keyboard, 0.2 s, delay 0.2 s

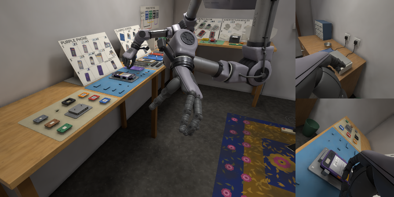R -131 403 1191, -16 99 5, -54 -4 -84, 0, tips 15 37 109, 22 56 110, 5 44 74, -11 40 66, -27 37 59. L 49 251 369, -55 75 -37, -61 -5 79, 96, tips 15 12 123, 26 -105 124, 5 -106 125, -16 -106 122, -40 -102 103. Base. Camera 457, 0 48 88, 100 1 0

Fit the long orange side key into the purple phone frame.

R> d31 f1 w19 i2 q5 l2 z2
